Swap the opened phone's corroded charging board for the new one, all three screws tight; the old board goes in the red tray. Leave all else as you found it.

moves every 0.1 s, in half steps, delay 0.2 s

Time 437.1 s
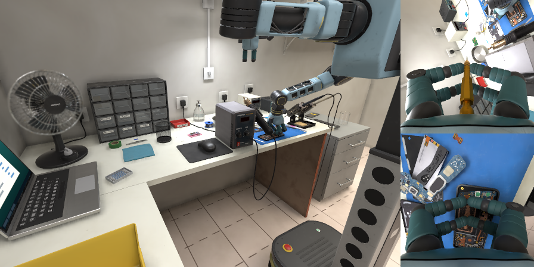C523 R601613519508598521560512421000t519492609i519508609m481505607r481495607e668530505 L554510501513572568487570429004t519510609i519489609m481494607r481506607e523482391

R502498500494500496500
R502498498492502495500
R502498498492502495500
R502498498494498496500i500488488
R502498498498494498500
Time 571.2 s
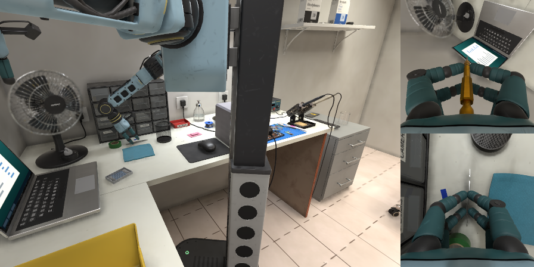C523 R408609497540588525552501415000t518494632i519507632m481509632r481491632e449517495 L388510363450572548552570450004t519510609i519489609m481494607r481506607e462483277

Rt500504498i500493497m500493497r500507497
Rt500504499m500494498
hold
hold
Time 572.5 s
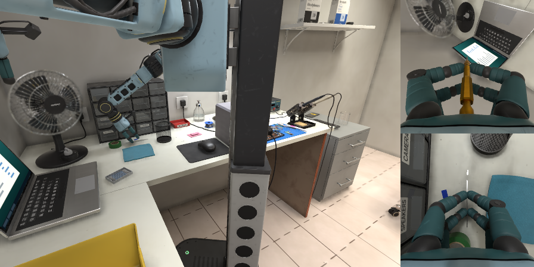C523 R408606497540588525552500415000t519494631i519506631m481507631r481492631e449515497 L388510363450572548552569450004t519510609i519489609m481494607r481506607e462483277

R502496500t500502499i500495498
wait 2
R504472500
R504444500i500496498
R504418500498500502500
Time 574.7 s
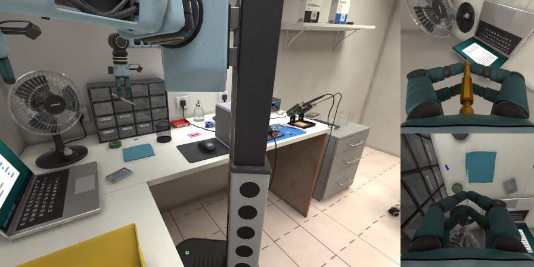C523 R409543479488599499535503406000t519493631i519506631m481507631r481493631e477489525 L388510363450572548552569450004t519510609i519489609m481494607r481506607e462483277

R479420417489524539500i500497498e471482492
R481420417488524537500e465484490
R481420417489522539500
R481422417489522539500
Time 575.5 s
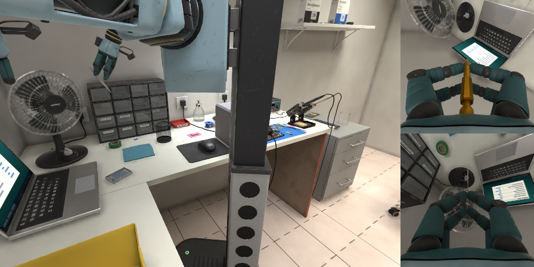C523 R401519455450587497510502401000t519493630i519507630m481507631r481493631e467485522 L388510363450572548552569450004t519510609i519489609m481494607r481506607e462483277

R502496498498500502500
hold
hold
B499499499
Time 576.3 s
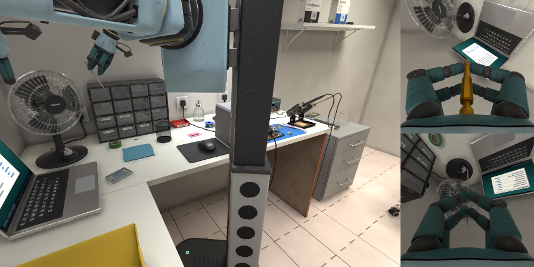C523 R401515452445583497505500400000t519493630i519507630m481507631r481493631e468484522 L388510364451572549552569450004t519510609i519489609m481494607r481506607e462483279

B472475466
B468471460
B463467454
B458463448
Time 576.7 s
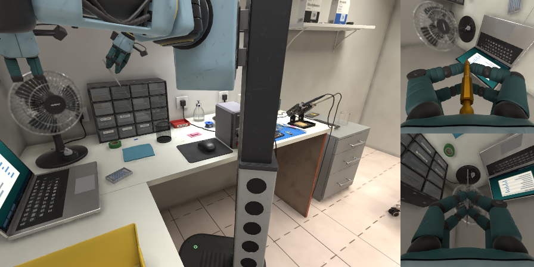C523 R414515467444583501498500400000t519493630i519507630m481507631r481493631e485484530 L395510380454572552548569446004t519510609i519489609m481494608r481506608e462483288

R504498502 B454460443
B451457439
B448455436
B446453434
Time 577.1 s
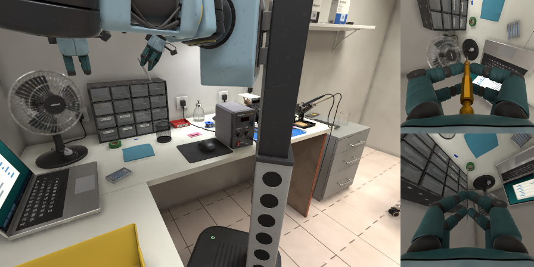C523 R443515491445583509484500401000t519493630i519507630m481507631r481493631e522484545 L412510408462572558539569440004t519510609i519489609m481494608r481506608e466483308

B444452431
B443451430
B442450429
B442450430
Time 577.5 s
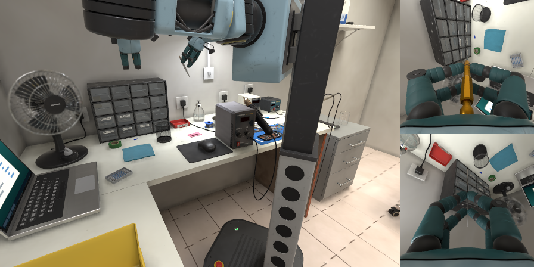C523 R494515521448583521463500407000t519493630i519507630m481507631r481493631e588484556 L445510446475572565526569433004t519510609i519489609m481494608r481506608e477483340

B443451431
B445453433
B447455435
B450457438
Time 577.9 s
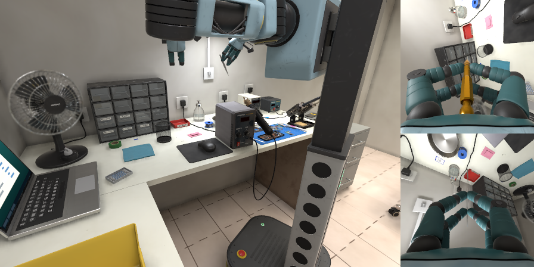C523 R545515538453583530445500416000t519493630i519507630m481507631r481493631e644484553 L483510474489572568511569429004t519510609i519489609m481494608r481506608e492483363

B453459442
B457462447
Li501508494 B461465452
B466469457
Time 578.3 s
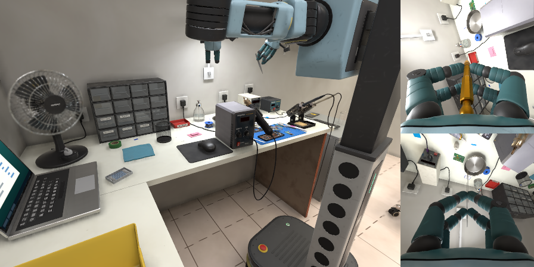C523 R586515543459583537433500426000t519493630i519507630m481507631r481493631e680484545 L514510490499572569500569428004t519510609i519489609m481494608r481506608e504483377

B471474463
B477479470
Ri500496499 B482483477
B488488484
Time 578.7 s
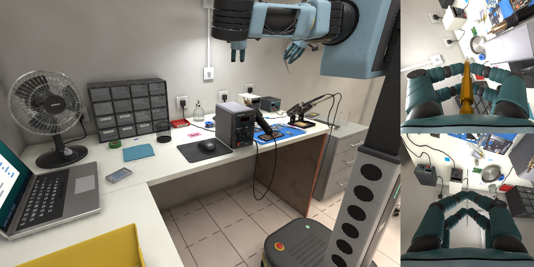C523 R623515543464583543423500436000t519493630i519507630m481507631r481493631e718484531 L545510500509572569490569429004t519510609i519489609m481494608r481506608e520483390

B493494492
hold
hold
hold
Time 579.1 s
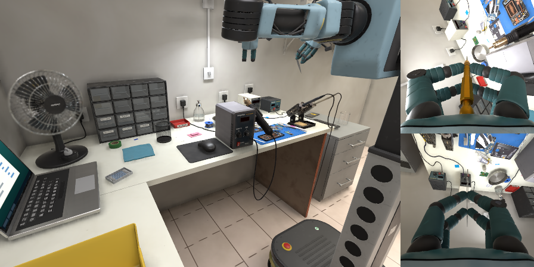C523 R634515541466583544421500439000t519493630i519506631m481507631r481493631e726484527 L554510502512572568488569429004t519510609i519489609m481494608r481506608e523483393

hold
hold
hold
hold
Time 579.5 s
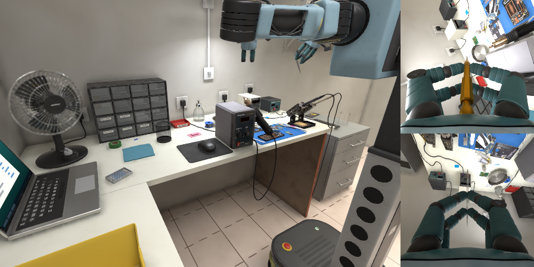C523 R632515541466583544421500439000t519493630i519506631m481507631r481493631e726484527 L552510502512572568488569429004t519510609i519489609m481494608r481506608e523483392

hold
hold
hold
hold
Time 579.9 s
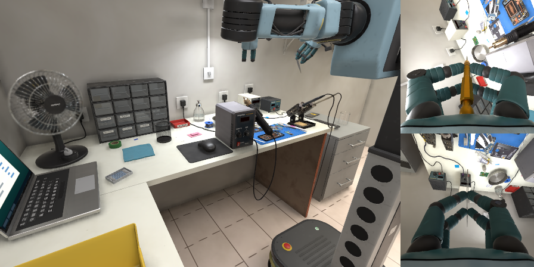C523 R633515541466583544421500439000t519493630i519506631m481507631r481493631e726484527 L553510502512572568488569429004t519510609i519489609m481494608r481506608e523483392

R491524485488530499500
R478548473478560497500
R465568462468586494500
R459576459463596492500
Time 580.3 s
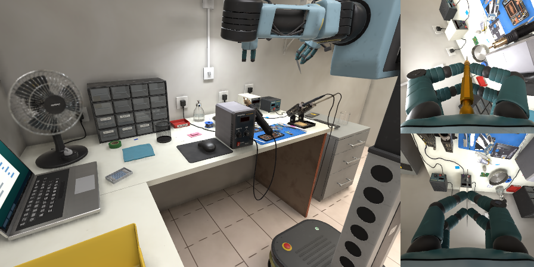C523 R632518540471585543414497449000t519493630i519506631m481507631r481493631e721485529 L553510502512572568488569429004t519510609i519489609m481494608r481506608e523483392

R459578457463600492500e373526524
R463578456464600494500t500501499e389518513
R467578456464600498500e412520506
R467578458464600504500e430532499
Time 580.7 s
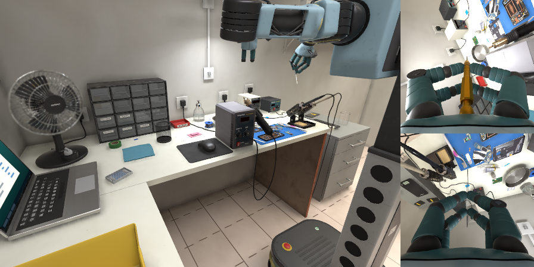C523 R626531534496594533400496500000t519493630i519506631m481507631r481493631e701489534 L553510502512572568488569429004t519510609i519489609m481494608r481506608e523483392

R467580458467600514500
R467580460471600522500
R469580458474600528500
R471580460474600530500
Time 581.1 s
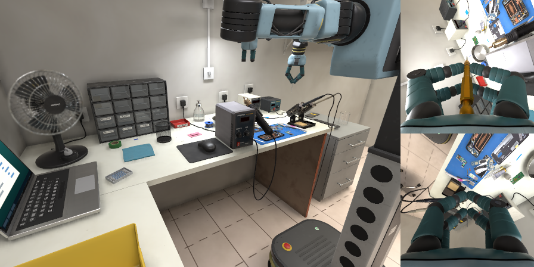C523 R621542527506599516412497547000t519493630i519506631m481507631r481493631e693493534 L553510502512572568488569429004t519510609i519489609m481494608r481506608e523483392

R471580458476600532500
R469580460478600531500
R471582458484600535500
R471582458490600537500t500502499
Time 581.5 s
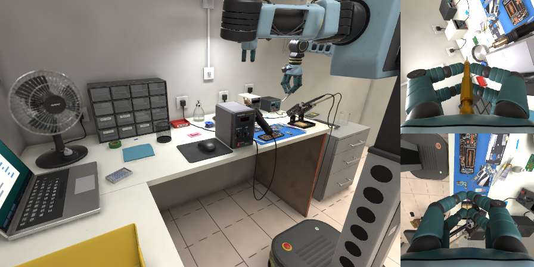C523 R615556520494600501457496590000t519493630i519506631m481507631r481493631e694506531 L553510502512572568488569429004t519510609i519489609m481494608r481506608e523483392

R471582456501600540500
R471580454507598542500
R469580452511598541500
R469580452513598541500
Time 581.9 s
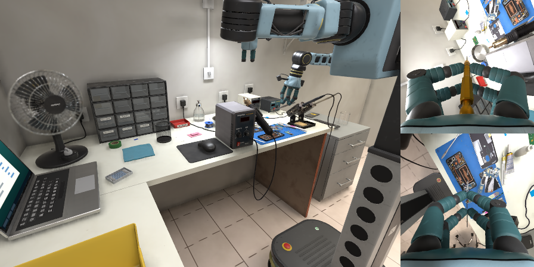C523 R610568514479598505504496600000t519493630i519506631m481507631r481493631e696515527 L553510502512572568488569429004t519510609i519489609m481494608r481506608e523483392

R469584452513594539500
R471590456512586535500e482602405
R480594467510564527500e493594398
R491598481507538518500e506580401
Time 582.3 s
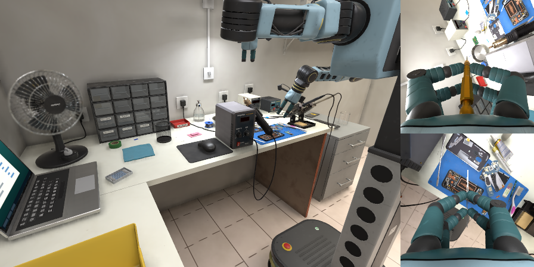C523 R603583507467590528560497580000t519493630i519506631m481507631r481493631e695532515 L553510502512572568488569429004t519510609i519489609m481494608r481506608e523483392

R499596492e512562413
R504590498e512544431
R506570500
R504548500
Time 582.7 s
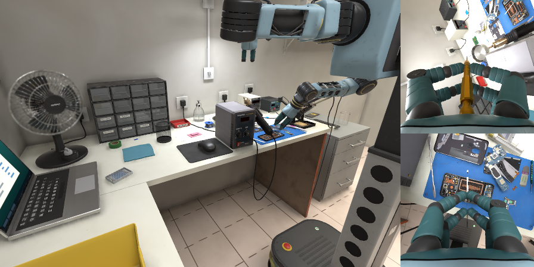C523 R602599505466587535572500569000t519493630i519506631m481507631r481493631e695543500 L553510502512572568488569429004t519510609i519489609m481494608r481506608e523483393

R504532500
R504522502
R504514502
hold
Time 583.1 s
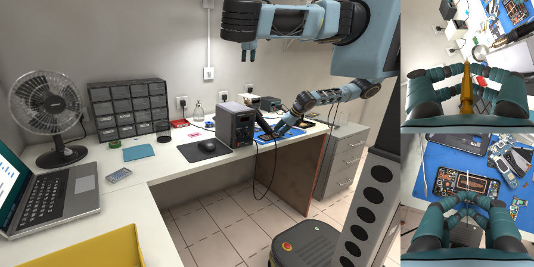C523 R602606504466587536572500569000t519493630i519506631m481507631r481493631e695545497 L553510502512572568488569429004t519510609i519489609m481494608r481506608e523483392

R502502500
hold
hold
hold
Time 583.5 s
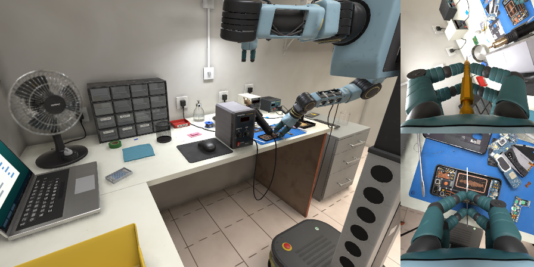C523 R602607505466587536572500569000t519493630i519506631m481507631r481493631e695545497 L553510502512572568488569429004t519510609i519489609m481494608r481506608e523483392

Rt500501500i500499499m500496499r500504499
Rt500496501i500505500m500501500r500499500
Rt500492501i500509500m500505500r500495500
Ri500509501m500506500r500494500
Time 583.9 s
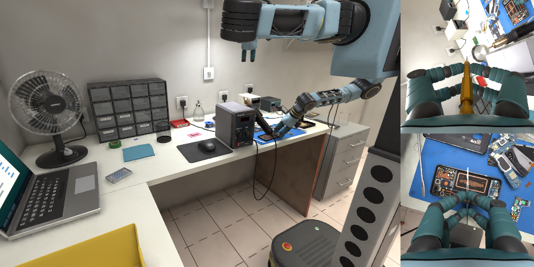C523 R602607505466587536572500569000t519492630i519507630m481508631r481492631e695545497 L553510502512572568488569429004t519510609i519489609m481494608r481506608e523483392

Rm500505500r500495500
Ri500503501m500503500r500497500
Rm500501500
Rt500501500i500499500
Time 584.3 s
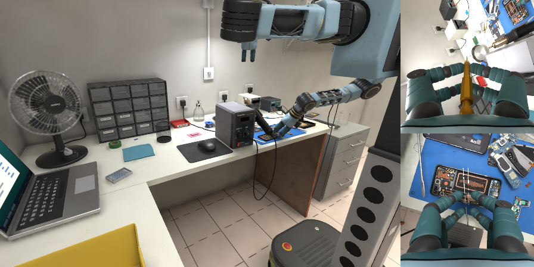C523 R602607505466587536572500569014t519485631i519515631m481513631r481487631e695545497 L553510502512572568488569429004t519510609i519489609m481494608r481506608e523483392

R502500500
R500502500
R500502502498500498500t500501500
R498504502
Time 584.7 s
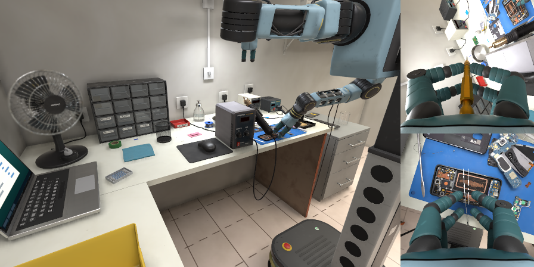C523 R602607505466587536572500569013t519485631i519515631m481514631r481486631e695545497 L553510502512572568488569429004t519510609i519489609m481494608r481506608e523483392

R498504504
hold
R500502502
hold
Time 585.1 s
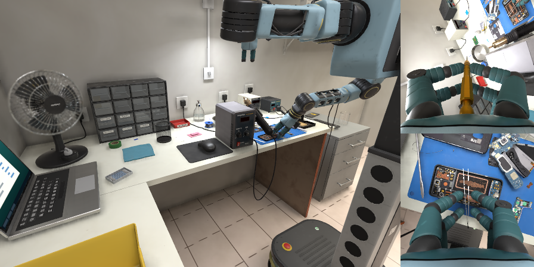C523 R601608505466587535572500569012t519486631i519514631m481514631r481486631e694545497 L553510502512572568488569429004t519510609i519489609m481494608r481506608e523483392

hold
Rt500503500i500496500m500497500r500504500
Rt500505500i500494500m500495500r500506500
Rt500505500
Rt500505500i500494500m500495500r500506500
Rt500505500i500494500m500499500r500501500
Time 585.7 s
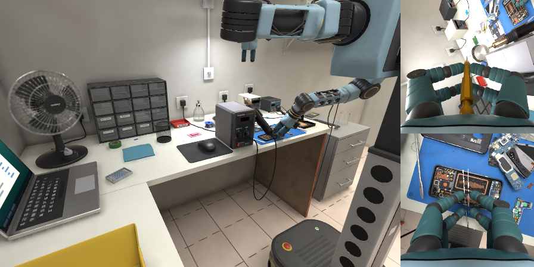C523 R601608505466587535572500569004t519490631i519510631m481510631r481490631e694545497 L553510502512572568488569429004t519510609i519489609m481494608r481506608e523483392

Rt500501500i500498499m500498499r500503499
hold
Rt500499499
hold
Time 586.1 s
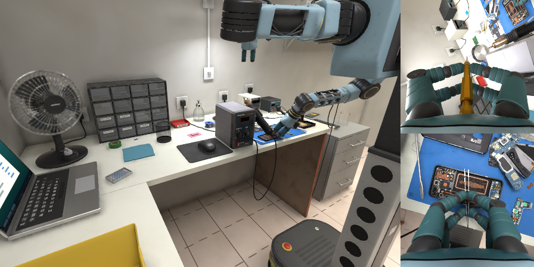C523 R601608505466587535572500569000t518493631i519507631m481510631r481491632e694545497 L553510502512572568488570429004t519510609i519489609m481494608r481506608e523483392

hold
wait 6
Rt500501500i500498499m500496499r500504498
Rt500503499i500495498m500494498r500507497
Rm500493498
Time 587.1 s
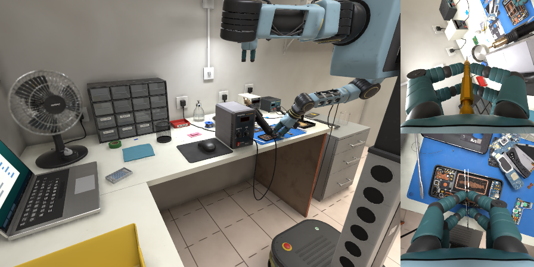C523 R601608505466587535572500569000t519492631i519507631m481509631r481492631e694545497 L553510502512572568488569429004t519510609i519489609m481494608r481506608e523483392

Rt500503499i500495498m500494497
Rt500502499i500497499m500496498r500504498
hold
hold
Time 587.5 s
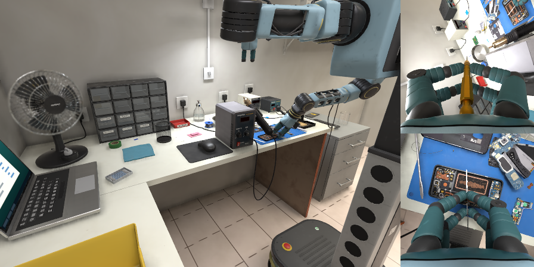C523 R601608505466587535572500569000t519493630i519506630m481508631r481493631e694545497 L553510502512572568488569429004t519510609i519489609m481494608r481506608e523483392

R502492500
R502484500
R502464500
R502446500e501492516
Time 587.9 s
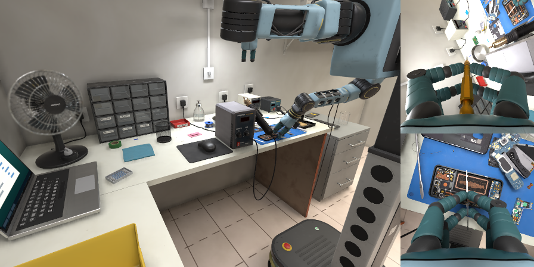C523 R601608505466587535572500569000t519493630i519506630m481508631r481493631e694545497 L553510502512572568488569429004t519510609i519489609m481494608r481506608e523483392

R502428500e501490520
R502422500e499488520
R502440498
hold
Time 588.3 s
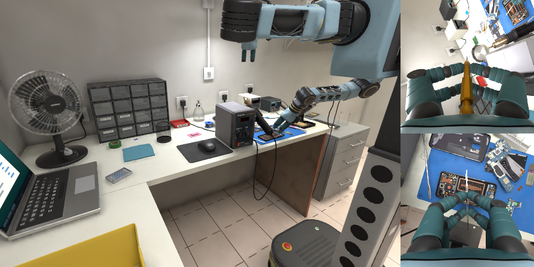C523 R601599505466587535572500569000t519493630i519506630m481508631r481493631e695545499 L553510502512572569488570429004t519510609i519489609m481494608r481506608e523483392

Lt500495496i501508495
R502496500
hold
hold
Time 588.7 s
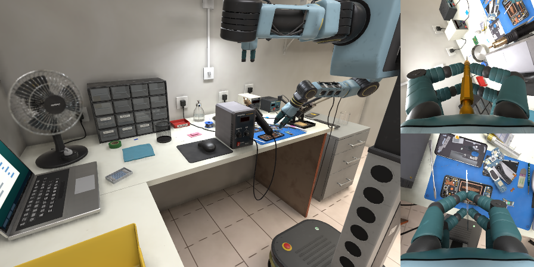C523 R601593505466587535572500569000t519493630i519506630m481508631r481493631e695544500 L553510502512572568488569429004t519510609i519489609m481494608r481506608e523483392

R507494510495466488500
R511490519493432478500
R516486529490402471500e511444579
R516484533488390469500e501434582
R516482535490386467500e487432577
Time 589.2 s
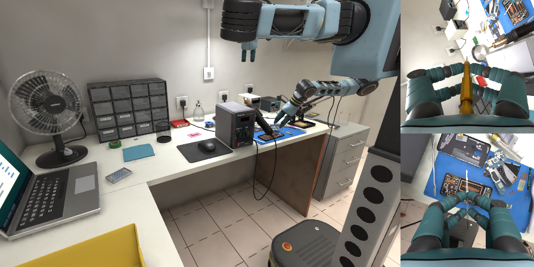C523 R602593507466590527557497582000t519493630i519506630m481508631r481493631e696540506 L553510502512572569488570429004t519510609i519489609m481494608r481506608e523483392

R516482533494386466500e472436564
R516482531500386466500
R516482531504386466500
R514482529510386467500
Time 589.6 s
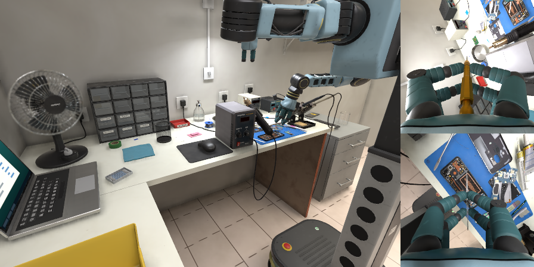C523 R604591511473596506506495600000t519493630i519506630m481508631r481493631e695532515 L553510502512572568488569429004t519510609i519489609m481494608r481506608e523483392

R514482529514386469500 Li501508494
R514484527520386471500
R516484527524386474500
R518484527529386480500e475456524
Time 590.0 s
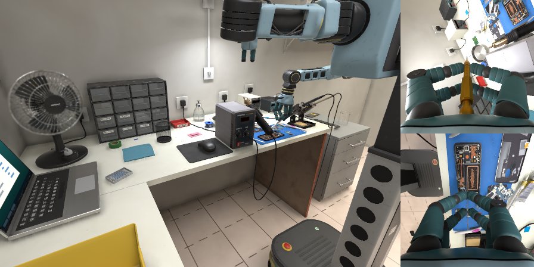C523 R606589516490599499446495584000t519493630i519506630m481508631r481493631e688524521 L553510502512572568488569429004t519510609i519489609m481494608r481506608e523483392

R518484525531386484500e492456525
R520484525533386490500e506458526
R520486525536388494500e522460525
R520492527536388498500
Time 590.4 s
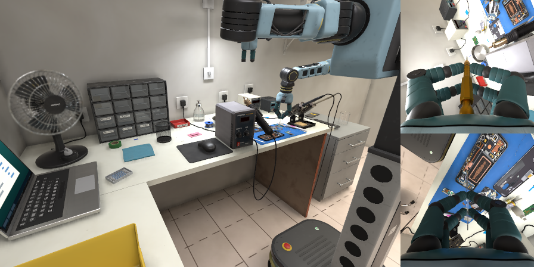C523 R609586521499599513404496528000t519493630i519506630m481508631r481493631e684516526 L553510502512572569488570429004t519510609i519489609m481494608r481506608e523483392

R520500525534392500500
R517520519526416500500
R513538511518444499500
R508552505510470499500
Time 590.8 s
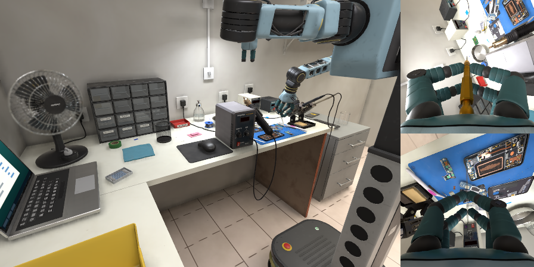C523 R611585525490596527403497474000t519493630i519506630m481508631r481493631e688512529 L553510502512572569488570429004t519510609i519489609m481494608r481506608e523483392

R504554502
R502538500
hold
hold
